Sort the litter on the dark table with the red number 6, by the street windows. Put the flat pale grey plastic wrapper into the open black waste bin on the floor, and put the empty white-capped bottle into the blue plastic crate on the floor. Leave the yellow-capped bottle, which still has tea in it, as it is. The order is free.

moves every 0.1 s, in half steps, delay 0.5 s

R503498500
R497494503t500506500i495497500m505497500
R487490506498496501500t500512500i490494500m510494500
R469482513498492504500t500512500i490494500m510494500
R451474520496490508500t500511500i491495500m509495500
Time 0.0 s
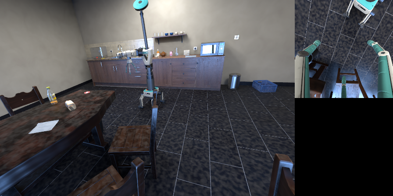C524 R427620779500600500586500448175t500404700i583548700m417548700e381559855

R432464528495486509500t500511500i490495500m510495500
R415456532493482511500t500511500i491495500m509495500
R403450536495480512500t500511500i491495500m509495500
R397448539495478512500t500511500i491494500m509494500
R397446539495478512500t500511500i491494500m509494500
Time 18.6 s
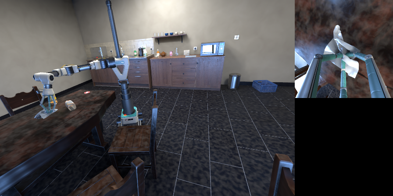C524 R279624503486595472543531585006t500492698i510507699m492503698e284560612

R571390548496490501500
R571392548497492503500e499470506
R571392548497492503500e504464499
R565400544497492503500
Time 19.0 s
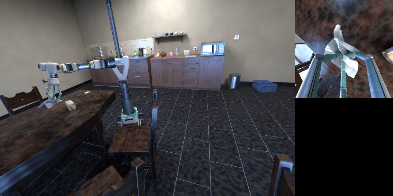C524 R292605511486594468539535585006t500493698i510507699m492503698e280556619

R559412540496492501500
R546432530496494501500t500508498
R532450523
R520472515
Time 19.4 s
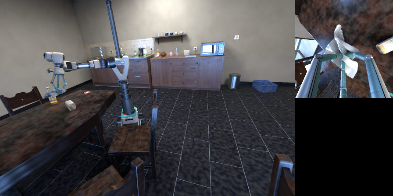C524 R304586519486592463533539586006t500493698i509507699m492502698e279551621

R509486508t500508497i487490494m512496495
Ri487490495
hold
hold
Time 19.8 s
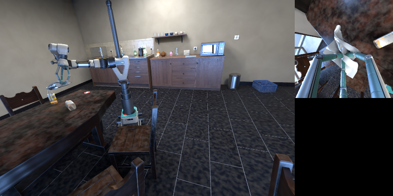C524 R313571525487591460529542586005t500493698i509507699m492502698e280545621

hold
hold
R501498502
hold
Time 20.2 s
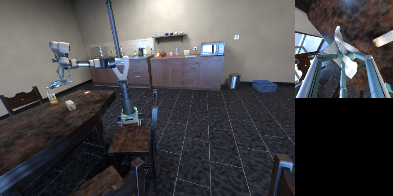C524 R315569526487591460529542586005t500493698i508508699m492502698e281544620

hold
hold
hold
R503498503
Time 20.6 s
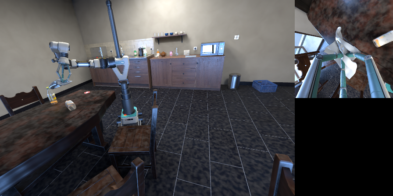C524 R315569526487591460529542586005t500494698i508508699m491501698e281544620

hold
hold
hold
hold
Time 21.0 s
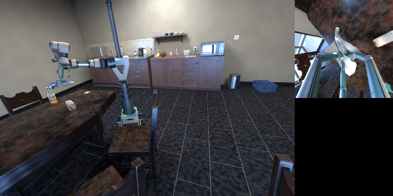C524 R315569526487591460529542586005t500494698i508508699m492501698e281544620

hold
hold
hold
hold
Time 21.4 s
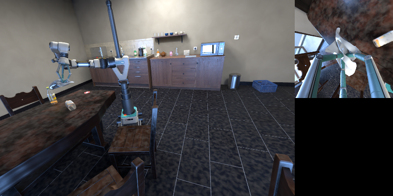C524 R315569526487591460529542586005t500494698i507508699m492501698e281544620

hold
hold
hold
hold
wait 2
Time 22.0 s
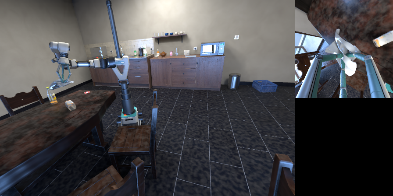C524 R315569526487591460529542586005t500494698i508508699m492501698e280544620

hold
hold
hold
hold
hold
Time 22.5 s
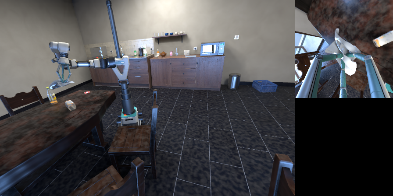C524 R315569526487591460529542586005t500494698i507508699m492501698e280544620

hold
hold
hold
hold
hold
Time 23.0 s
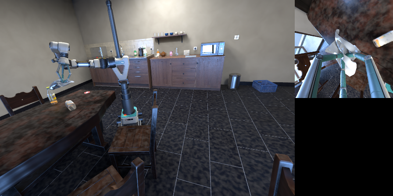C524 R315569526487591460529542586005t500494698i507508699m492501698e280544620

hold
hold
hold
hold
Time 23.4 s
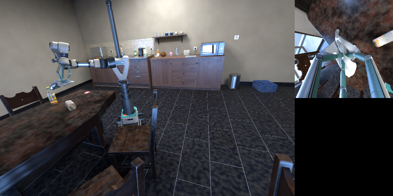C524 R315569526487591460529542586004t500494698i507508699m492501698e280544620

hold
hold
hold
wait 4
B496498495
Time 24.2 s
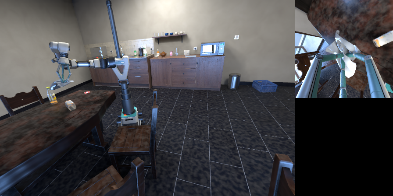C524 R315569526487591460529542586004t500494698i507508699m492500698e280544620

B489495486
B480491475
B471487464
B463483454
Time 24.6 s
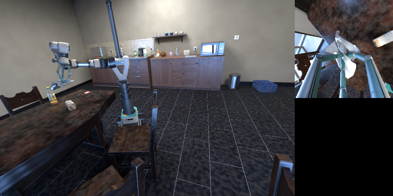C524 R315569526487591460529542586004t500494698i507508699m492500697e280544620

B456481445
B449479437
B443477431
B438476425
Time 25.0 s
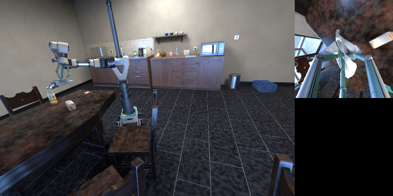C524 R307569534485591461532542585004t500494698i507509699m492500697e276544630

B435475421
B434474418
B433474417
B433475418
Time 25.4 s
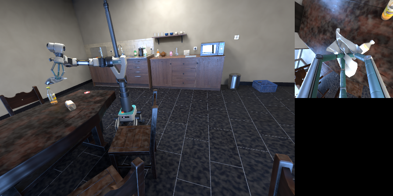C524 R275570569480591464545542579005t500494698i507508699m492501698e260545669

B436475421
B440476425
B444477431
R503498497501500502500m513497496 B449479438
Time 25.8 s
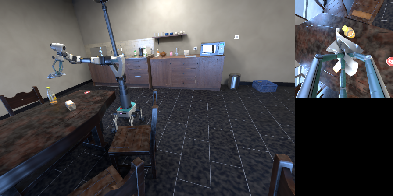C524 R241569629472591469562542567005t500493698i507508699m491501698e248544729

R504496499 B456482445
B464485454
B472488465
B480491476
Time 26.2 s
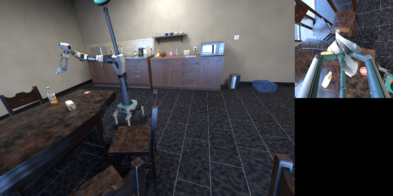C524 R221569697466591476575542551005t500494698i508508699m491501698e251544792

B489495486
hold
R502498496
hold
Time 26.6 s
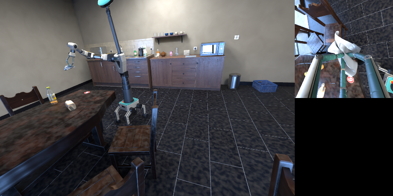C524 R216569747462591482582542538004t500494698i509507700m492501698e262544835

hold
hold
hold
hold
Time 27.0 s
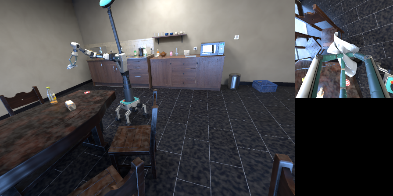C524 R217569761461591484584542534004t500494698i509507700m492500698e266544848

hold
hold
hold
hold
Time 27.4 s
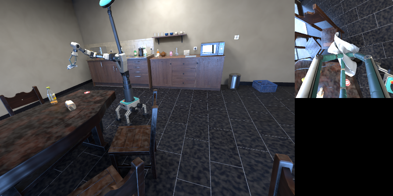C524 R217569760461591484584542534004t500494698i509507700m492501698e266544847

hold
hold
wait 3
R508508501502498499500
R517522502503496497500
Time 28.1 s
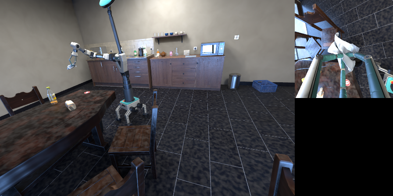C524 R217569760461591484584542534005t500494698i509507700m492501698e266544848

R528546503503494495500
R538566505505492491500
R550588508507490486500
R556604508508488485500
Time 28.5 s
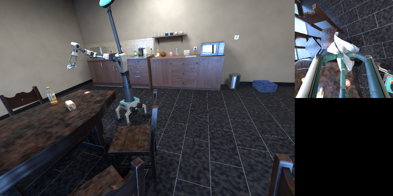C524 R217569760461591484584542534004t500494698i509507700m492500698e266544848

R562612509510486484500
R562616509510486484500
R563616507510486484500
R563616507510486484500t500508498
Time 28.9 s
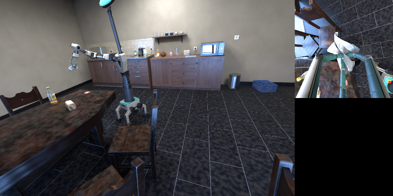C524 R220577761464592485584539538004t500494698i509507700m492501698e266547850

R562616509510486484500e507522518
R558618507508486485500i487490494
R554618502507488489500t500508497m513496495
R548624499505488491500i487489494
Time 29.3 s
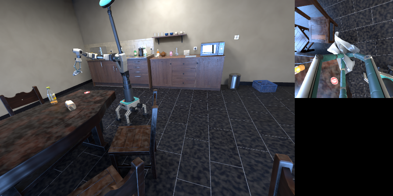C524 R231596763474596488584529546004t500494698i508508700m492501698e267553854

R540626492503490495500
R534628490503492497500
R532628489500492500500
R532628489500492500500
